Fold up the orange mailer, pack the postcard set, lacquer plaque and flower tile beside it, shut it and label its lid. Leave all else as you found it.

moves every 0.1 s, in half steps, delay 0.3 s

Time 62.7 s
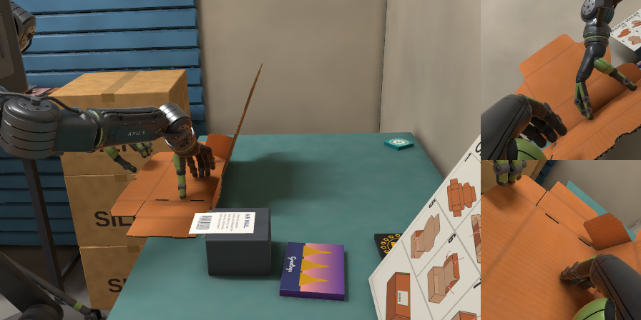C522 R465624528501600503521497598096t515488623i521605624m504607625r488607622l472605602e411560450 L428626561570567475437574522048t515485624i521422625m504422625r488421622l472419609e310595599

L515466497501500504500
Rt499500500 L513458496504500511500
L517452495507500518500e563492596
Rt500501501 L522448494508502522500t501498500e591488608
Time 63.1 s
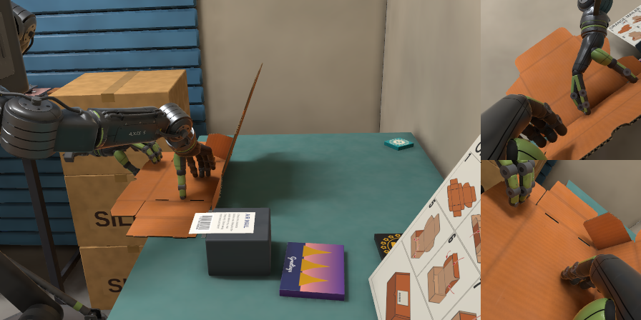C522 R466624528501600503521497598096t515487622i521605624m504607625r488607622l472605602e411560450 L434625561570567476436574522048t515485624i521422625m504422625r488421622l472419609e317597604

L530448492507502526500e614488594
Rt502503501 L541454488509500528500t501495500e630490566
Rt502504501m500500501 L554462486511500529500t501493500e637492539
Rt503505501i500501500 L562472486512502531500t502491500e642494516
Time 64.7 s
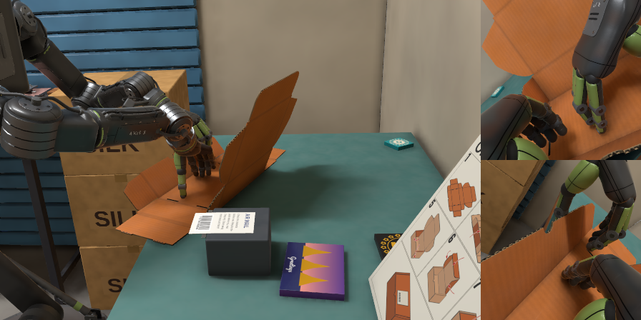C522 R466624528502600503521497598096t518491624i521606624m505605626r488607622l472605602e411560450 L466617556520598493408521532042t517479625i521422625m504422625r488421622l472419609e382593621

Rm500501500 Lt500502500
Lt500502500
Rm499501500
Lt500501500
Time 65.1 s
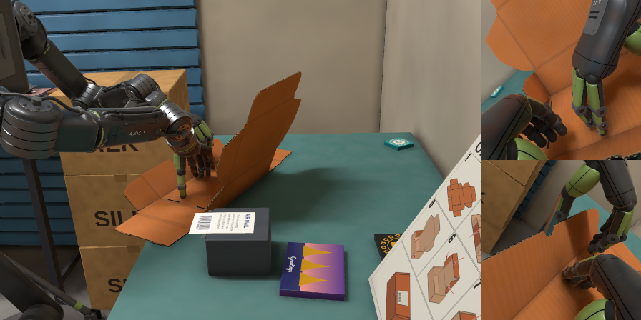C522 R466624528501600503521497598096t517491623i521606624m505605625r488607622l472605602e411560450 L466617556520598493408521532044t516481624i521422625m504422625r488421622l472419609e382593621

Rt499501500
L498498500502500500500
hold
Lt500500501
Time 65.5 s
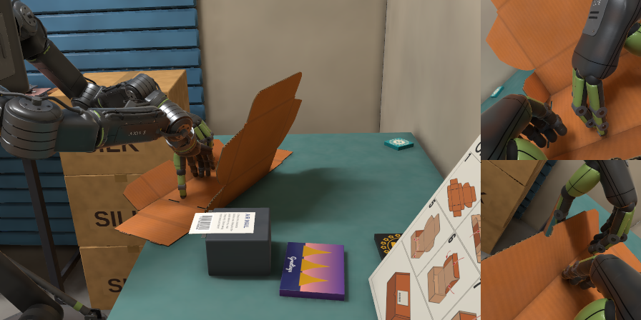C522 R466624528501600503521497598096t516492623i521606624m504606625r488607622l472605602e412560450 L466617556520598493408521532048t516485624i521422625m504422625r488421622l472419609e382593621

Lt499500501
Rt500501501
Rt501501501 Lt500498500
hold
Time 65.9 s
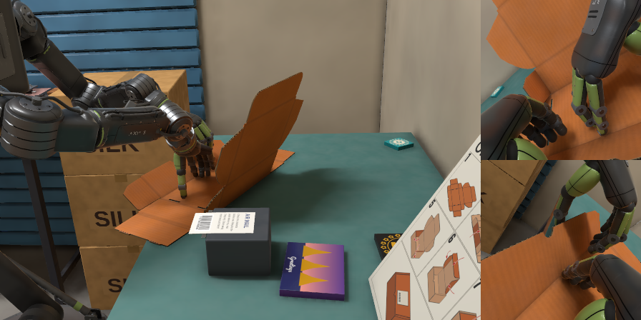C522 R466624528501600503521497598096t515492623i521606624m504606625r488607622l472605602e412560450 L466617556520598493408521532049t515486625i521422625m504422625r488421622l472419609e382593621

hold
hold
hold
hold
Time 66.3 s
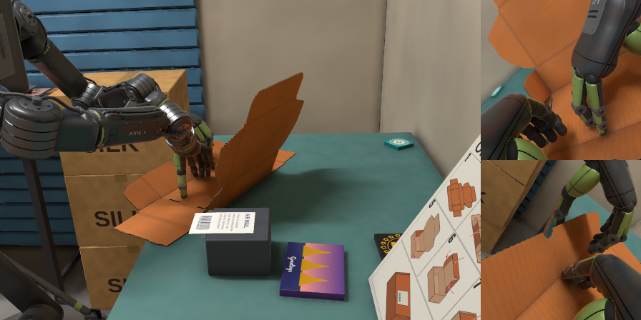C522 R466624528501600503521497598096t515493624i521606624m504606625r488607622l472605602e412560450 L466617556520598493408521532048t515485625i521422625m504422625r488421622l472419609e382593621

Lt501498499
Rt502501500
hold
Rt502500500
hold
hold
hold
L498496498
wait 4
Rm499500501
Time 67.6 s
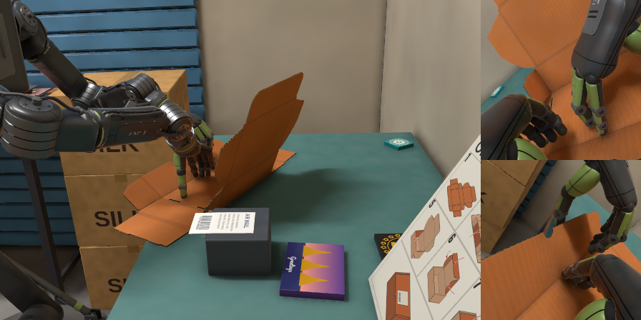C522 R466624528501600503521497598096t516493624i521606624m504606625r488607622l472605602e412560450 L466617556520598493408521532048t515485624i521422625m504422625r488421622l472419609e382593621

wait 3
Lt500498501
hold
Rm501500500
hold
Rm501500499
hold
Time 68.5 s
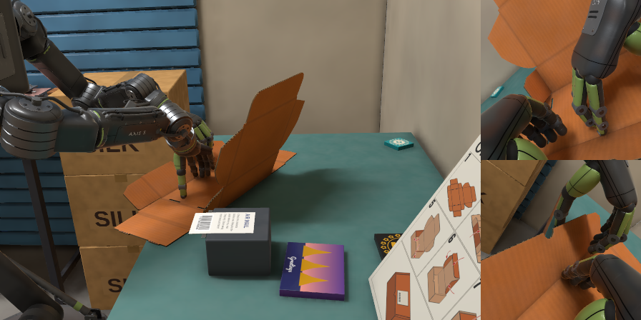C522 R466624528501600503521497598096t516493624i521606624m504606626r488607622l472605602e411560450 L466617556520598493408521532048t515485625i521422625m504422625r488421622l472419609e382593621

Lt501499499
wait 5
Ri500499500
hold
hold
Ri500497501
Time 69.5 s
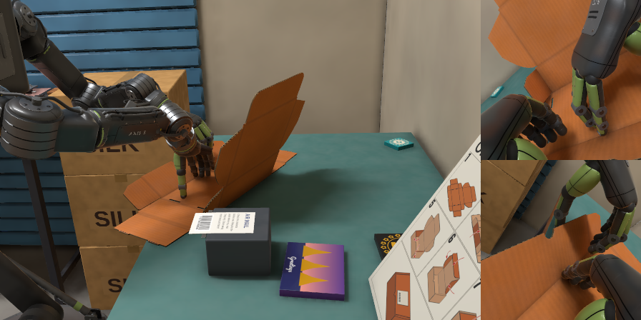C522 R466624528501600503521497598096t516493624i521606624m504606625r488607622l472605602e411560450 L466617556520598493408521532048t515485624i521422625m504422625r488421622l472419609e382593621

hold
Rt500500499
hold
Rt500502501
Rt501501501
Rt500501501i501498501
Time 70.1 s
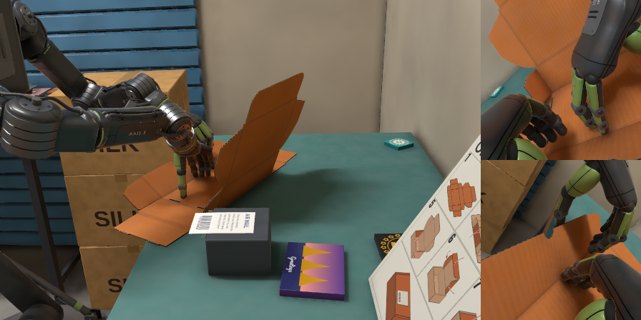C522 R466624528501600503521497598096t516492623i521604625m504606625r488607622l472605602e411560450 L466617556520598493408521532048t515485624i521422625m504422625r488421622l472419609e382593621

Ri501499501
Ri501501500
Ri501503499
Ri500504499
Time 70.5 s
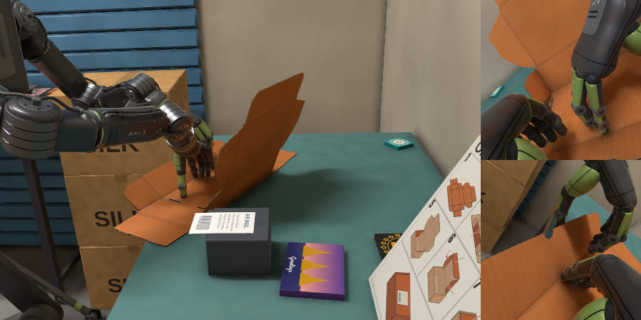C522 R466624528501600503521497598096t516493624i521603625m504606625r488607622l472605602e412560450 L466617556520598493408521532048t515485624i521422625m504422625r488421622l472419609e382593621

hold
Rt500501500i500503499
Lt501499501
Rt500502500i500499500
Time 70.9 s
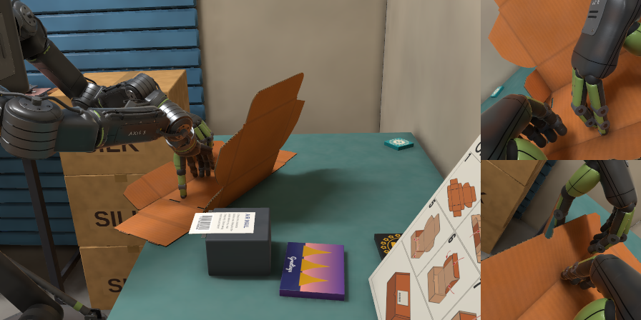C522 R466624528501600503521497598096t516493624i521606624m504606625r488607622l472605602e412560450 L466617556520598493408521532048t515485624i521422625m504422625r488421622l472419609e383593621

hold
hold
hold
Lt501498499
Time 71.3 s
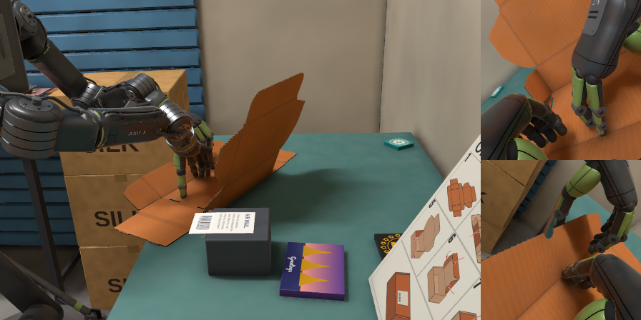C522 R466624528501600503521497598096t516494624i521606624m504606625r488607622l472605602e412560450 L466617556520598493408521533048t515485625i521422625m504422625r488421622l472419609e383593621

hold
Ri500499500
hold
Ri500498501
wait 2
Ri501498500
Ri501496501
Ri500494501 Lt500498500
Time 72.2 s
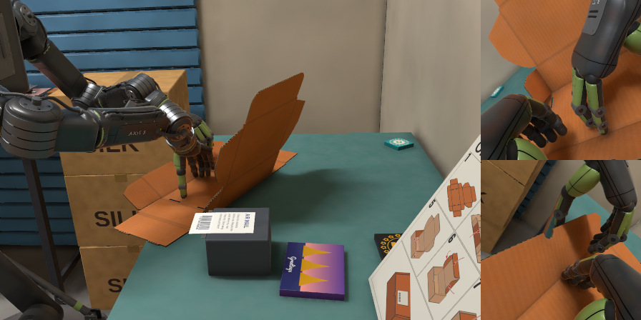C522 R466624528501600503521497598096t516494624i521605624m504606625r488607622l472605602e412560450 L466617556520598493408521532048t515485624i521422625m504422625r488421622l472419609e382593621

Ri500494502
Ri500494502
hold
Ri501496501
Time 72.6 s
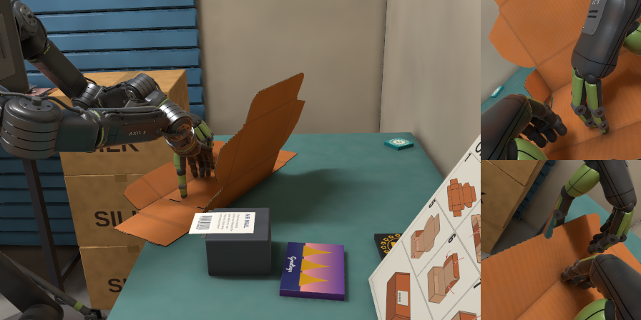C522 R466624528501600503521497598094t516494624i521601625m504606625r488607622l472605602e411560450 L466617556520598493408521532048t515485624i521422625m504422625r488421622l472419609e382593621

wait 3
Ri501499500
hold
Ri501500500
hold
Lt501498500
hold
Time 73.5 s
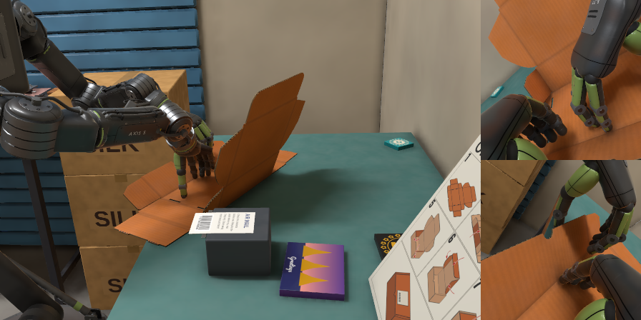C522 R466624528501600503521497598092t516495624i521598626m504606625r488607622l472605602e411560450 L466617556520598493408521532048t515485624i521422625m504422625r488421622l472419609e382593621

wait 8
L475478501499500496500
L452460505496500491500
L439462510493500482500
Ri500503500 L435474512492498476500t500501500
Ri500504499 L435488510491498472500
Ri500505499 L439498510491500474500
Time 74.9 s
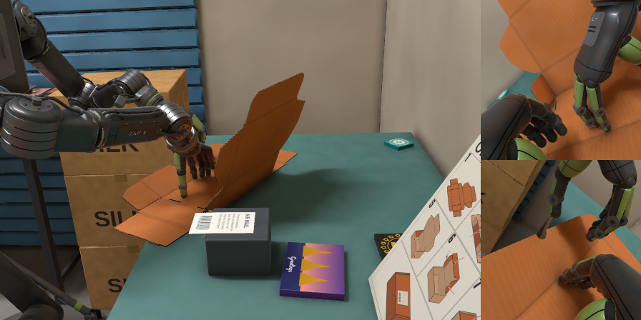C522 R466624528501600503521497598092t516495624i521598626m504606625r488607622l472605602e412560450 L458611557527596490410529532046t516483624i521422625m504422625r488421622l472419609e375593625

Rt501500500i500506498 L452506525497498493500
L468510537504494513500
L485508526506494513500
hold
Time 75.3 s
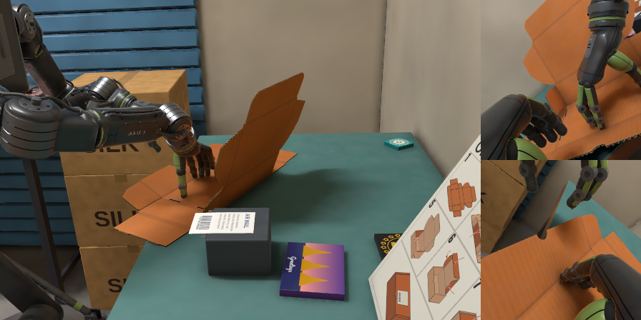C522 R465624528501600503521497598095t515495624i521604625m504606625r488607622l472605602e412560450 L446610561541590486415543529047t515484624i521422625m504422625r488421622l472419609e357593631

hold
Rt501500500
hold
L498498500
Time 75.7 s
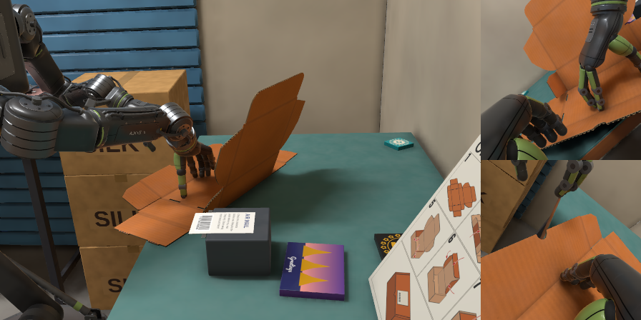C522 R466624528501600502521497598095t516494624i521603625m504606625r488607622l472605602e412560450 L444611564536593489412538528047t515484624i521422625m504422625r488421622l472419609e356591633

L496498499
L496496499
Rt502500500 L496496497
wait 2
Rt502501500
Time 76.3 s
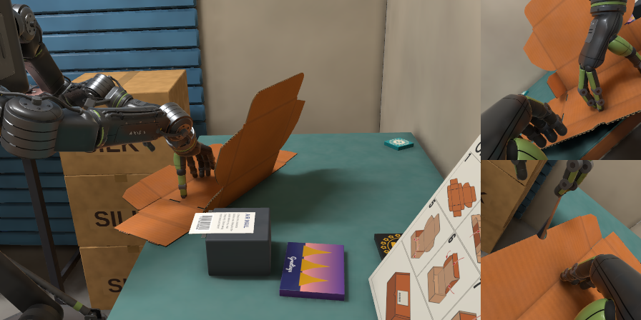C522 R466624528501600502521497598095t516494624i521603625m504606625r488607622l472605602e412560450 L444611564536593489412538528047t515484624i521422625m504422625r488421622l472419609e356591633

hold
hold
Rt503501500
Rt503500500
hold
Rt502499500 L498498500
Rt502500500
hold
hold
Rt502500500
hold
Rt501499500
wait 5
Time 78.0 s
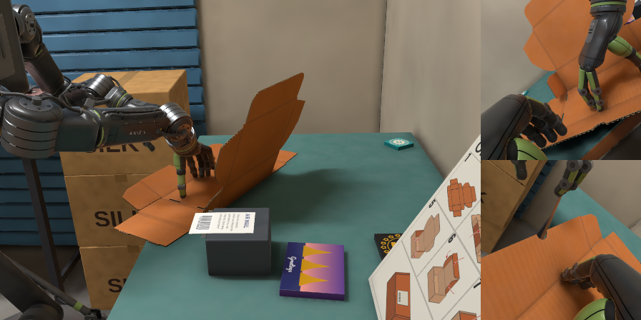C522 R466624528501600502521497598096t517493623i521604625m504606625r488607622l472605602e412560450 L444611564536593489412538528047t515484624i521422625m504422625r488421622l472419609e356591633

hold
hold
hold
hold
hold
hold
Rt500499500
hold
hold
hold
hold
hold
hold
hold
Rt499500500
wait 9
R498484498 L521516498494502487500
R501470496502502500500 L542534496491504474500
R513476484502518500500t499497500 L548540495490504469500
R526490470500532500500t499496500 L544536494491504472500
R529498465500538500500 L525524495493504482500
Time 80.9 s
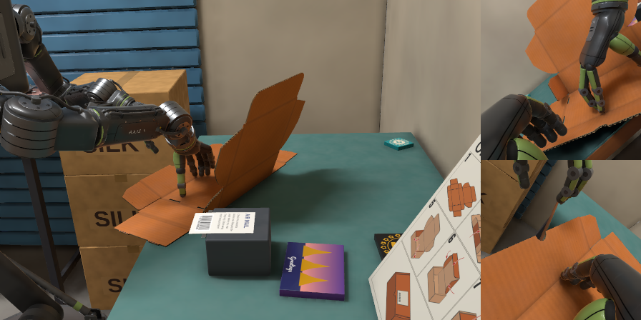C522 R466621528501600503522497598096t517493623i521604625m504606625r488607622l472605602e412559449 L449614564544589485416546527047t515484624i521422625m504422625r488421622l472419609e354593631

R531498465500542500500t499498499
R531498465500542500500 L498498500500500498500
R529500467500538500500e502486490
R516514479498522500500t500499500
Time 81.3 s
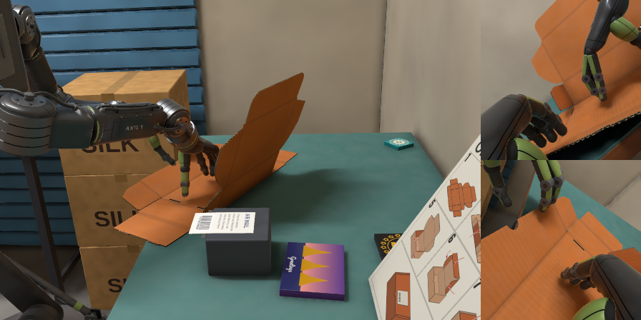C522 R472621521501600502548498588096t515489623i521604625m504606625r488607622l472605602e411556445 L455620563555581480423558527047t515484624i521422625m504422625r488421622l472419609e351597626

R505526493498508500500
R498530502
R498524500
R494522497m499501501
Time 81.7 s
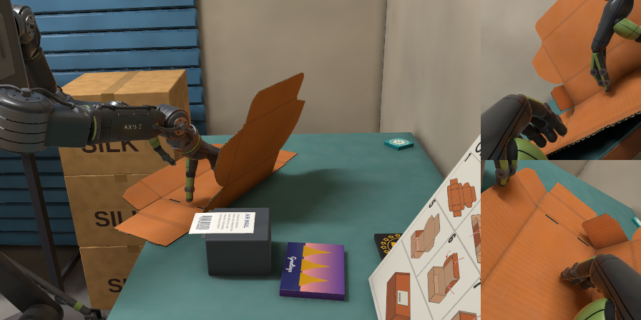C522 R477624517501600502563498578096t515487623i521604625m505606624r488607622l472605602e411556444 L455620563555581480424558527047t515484624i521422625m504422625r488421622l472419609e350597626

hold
Rt500502501m499502502
Rt501503501
R495522495
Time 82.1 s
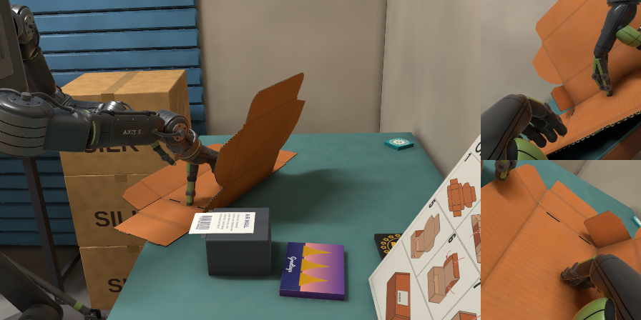C522 R477625517503600502563496578096t515486622i521604625m504605624r488607622l472605602e411557445 L455619563555581480424559527047t515484624i521422625m504422625r488421622l472419609e350597626

Rt501503501m499504501
Rt501504501 L504500501
hold
hold
Rt502503501m499505500 L502500498
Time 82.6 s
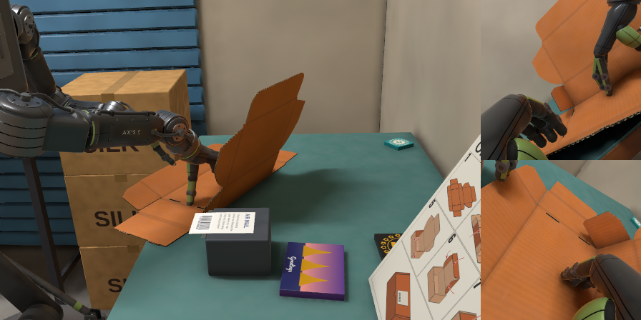C522 R477625517503600503563496578096t515487622i521604625m504605625r488607622l472605602e410557444 L455619563555581480424559527047t515484624i521422625m504422625r488421622l472419609e351597626

Rt502502501
Rt502501501
L511502494
Rt501503501m498506501 L530504481
Rm498506500 L542502474
Rt502503500 L540500471
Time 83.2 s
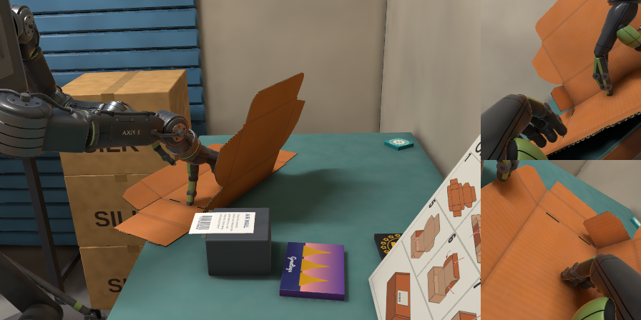C522 R477625517503600503563496578096t515487623i521604625m505605625r488607622l472605602e410557444 L456620562555581480424559527047t515484624i521422625m504422625r488421622l472419609e352597625

Rt503503501 L535486476500500502500e547500491
Rt502504501 L532468480501500506500
Rt502505501 L534456482504500511500
Rt502506501 L537456477505502515500
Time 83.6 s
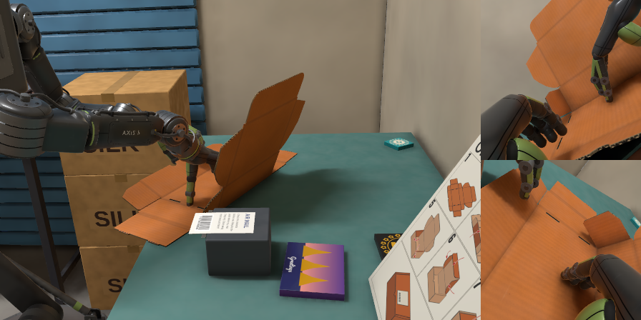C522 R477625517503600503563496578096t516487622i521604625m504607625r488607622l472605602e410557444 L464619557555581480423558527047t515484624i521422625m504422625r488421622l472419609e361599621

Rt501505502 L547464470508502520500t500498500
Rt501505502m499501501 L554474466509500526500
Rm500500501 L556486462509500528500t502494500
Rm501499501 L557498460511500529500t503491500
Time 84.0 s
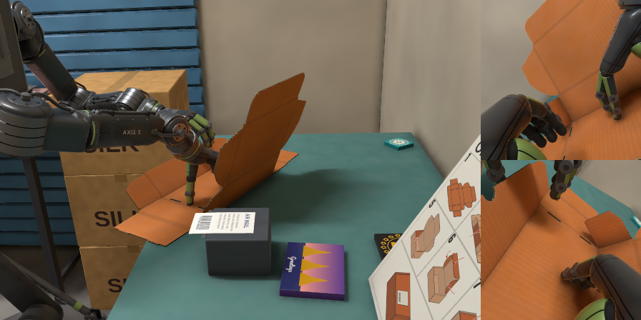C522 R477625517503600502563497578096t516488623i521604625m502610625r488607622l472605602e411557444 L472611552545588484417548530053t513489624i521422625m504422625r488421622l472419609e378595621

Rt500504501 L552510463509500526500t504490500
Rm502497501 L545520468506500522500t504489500
L536524474504500513500t505490499
Rt499504501m502496501 L526522481t505491499
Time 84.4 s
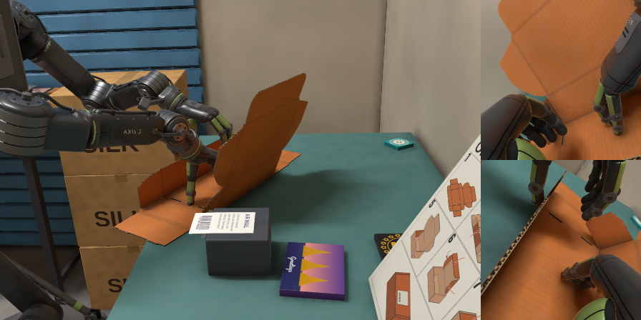C522 R477625517503600502563497577096t516488623i521604625m502610625r488607622l472605602e411557445 L484611545524597492409525532051t513488624i521422625m504422625r488421622l472419609e397589610

Rm502496501 L519520487500500500500t505491499
Rt499505501m502495501 L512518490
Rt499506501m503494501 L507516493
Rt499507502m503493502 L505516495t504489500
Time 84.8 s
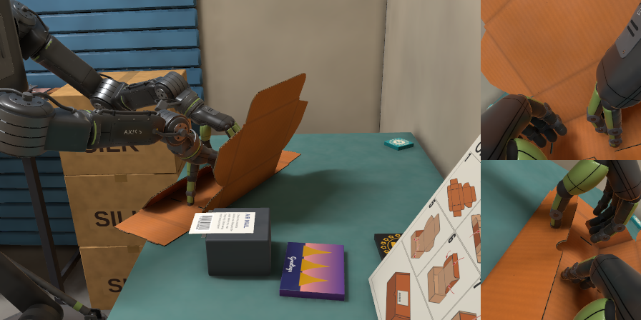C522 R478625517503600502563497577096t516487623i521604625m503610625r488607622l472605602e411557445 L489615541519598493408520533050t514487624i521422625m504422625r488421622l472419609e403587604

Rm503492502 Lt505488500
Lt505487500
Rt499508501m503491502 Lt505486499
Rm503490502 Lt505485499
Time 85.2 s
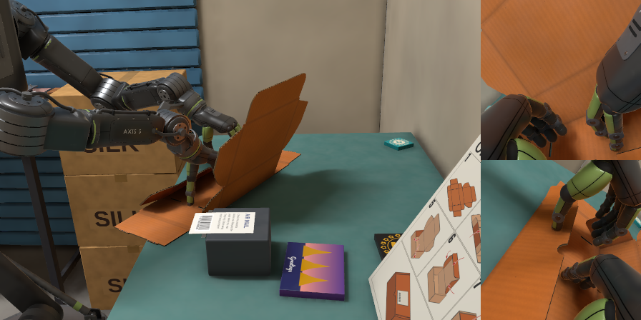C522 R477625517503600502564497577096t516488623i521604625m503610624r488607622l472605602e411557445 L489615541519598494408520533052t514489624i521422625m504422625r488421622l472419609e404587603

Rm504489503 Lt506484499
Rt498507501 Lt506484499
Rt498505501m503488503 Lt506483499
Rt498504500m502487502
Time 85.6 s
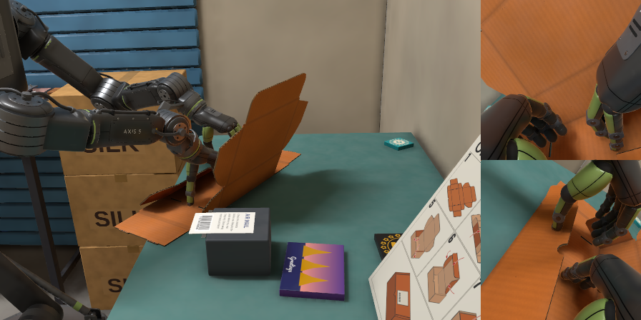C522 R477625517502600502564497577096t516489623i521604625m504610624r488607622l472605602e411557445 L489615541519598494408520534051t514488624i521422625m504422625r488421622l472419609e404587603

Rm502486502 Lt507482498
Rt498504500
Lt507482498
Rt498505501m502486503 Lt507481498
hold
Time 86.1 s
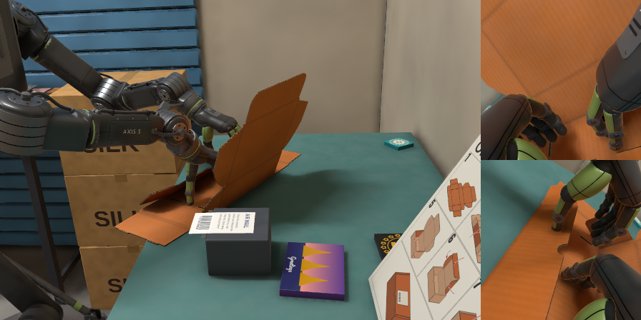C522 R477625517503600502564496577096t515487622i521604625m504608625r488607622l472605602e411557445 L489615541519598494408520534050t514487625i521422625m504422625r488421622l472419609e404587603

Rt498505501 Lt507481498
Lt507480497
Rm502486502
Rt497506501m501486502
Lt507481497
hold
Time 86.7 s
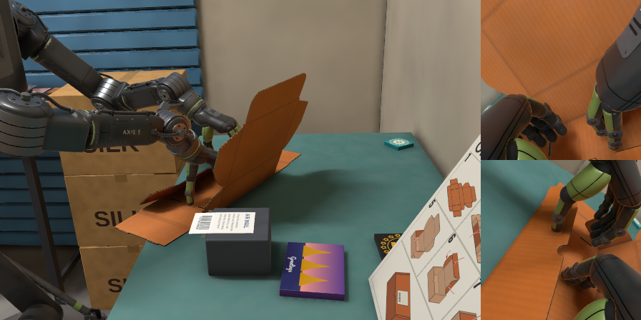C522 R477625517503600503564496577096t515487622i521604625m504607625r488607622l472605602e410557444 L489615541518598494408519534049t515485624i521422625m504422625r488421622l472419609e404587603

hold
Lt507481497
Rm502486502
hold
Lt508481497
hold
hold
hold
hold
Rm502485502 Lt507480497
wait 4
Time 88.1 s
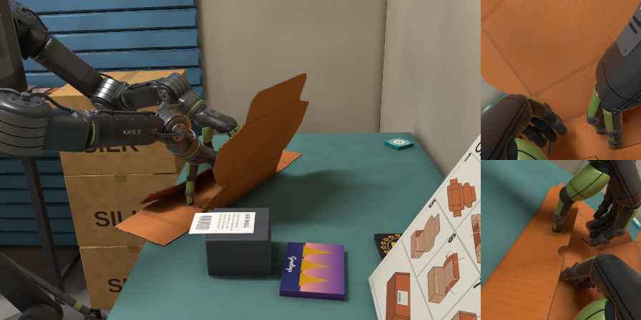C522 R477625517503600503564496577096t515487622i521604625m504607625r488607622l472605602e410557444 L489615541519598494408519534048t515485624i521422625m504422625r488421622l472419609e404587603

hold
Lt507482497
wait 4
Rt498505501 Lt507482498
Lt507483498
Rm502486502
hold
R493522496497496506500
Rm502487502
Lt507484498
hold
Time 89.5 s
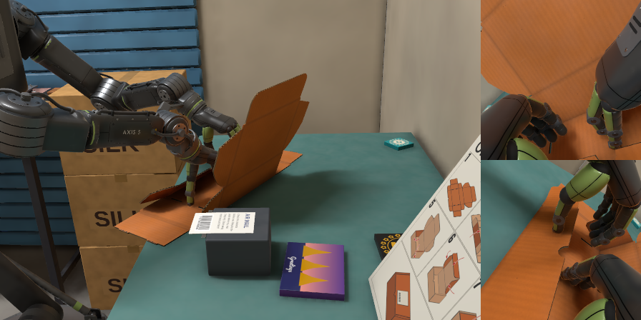C522 R477625517503600503564496577096t515487622i521604625m504606625r488607622l472605602e410557444 L489615541519598494408520534047t515484625i521422625m504422625r488421622l472419609e404587603

hold
hold
Lt507485498
hold
Rm501488502
hold
hold
hold
Lt507486498
hold
Rm502489502
Lt506486498
hold
hold
hold
hold
hold
hold
hold
Rm501490502 Lt506487499
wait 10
Rm501491502
hold
hold
Rt497505501
hold
hold
hold
Lt506487498
hold
hold
hold
hold
Rm502492501
hold
hold
Lt506487499
hold
hold
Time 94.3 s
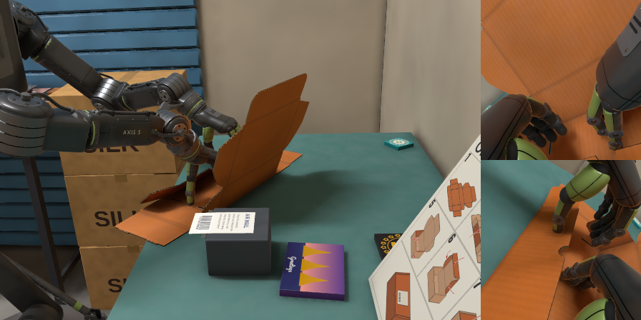C522 R477625517503600503564496577096t515487622i521604625m504606625r488607622l472605602e411557445 L489615541519598494408520534048t515485624i521422625m504422625r488421622l472419609e404587603

Rm502492502
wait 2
L484494507497498495500
L464476519494498491500
Rm501492503 L451472529491498482500t504492499
L446478536490498476500t501498500
L444490538491498472500t499502500
Rm500492502 L448502537490500476500t498504500
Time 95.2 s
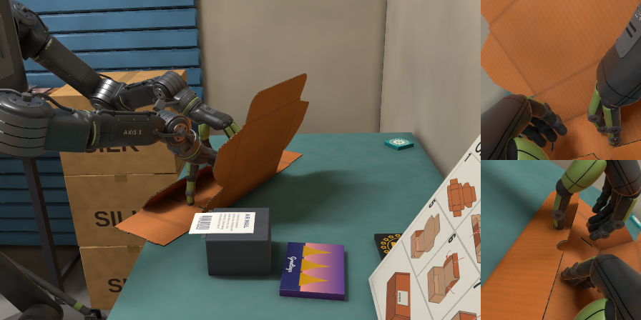C522 R478625517503600503564496577096t516487622i521604625m505606625r488607622l472605602e411557444 L483611544525596491409527532037t520474624i521422625m504422625r488421622l472419609e397589610

L467508544496500491500t496508501
L488510551502500509500t496508501
L498508532504500511500t497506500
hold
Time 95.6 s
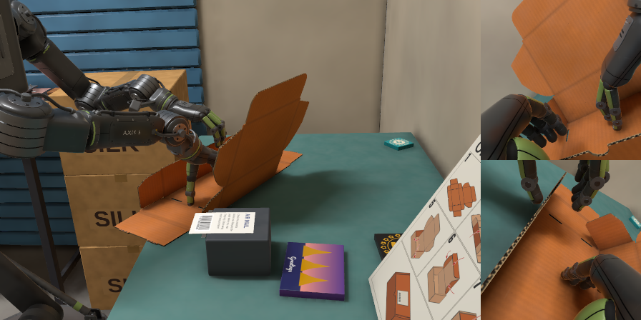C522 R477625517503600503563496577096t516487622i521604625m505606626r488607622l472605602e410557444 L474610551540591486415542530040t519477624i521422625m504422625r488421622l472419609e383593621

Rt496506501m500493502 L500502500
L500500500t500501500
hold
Rm500493501
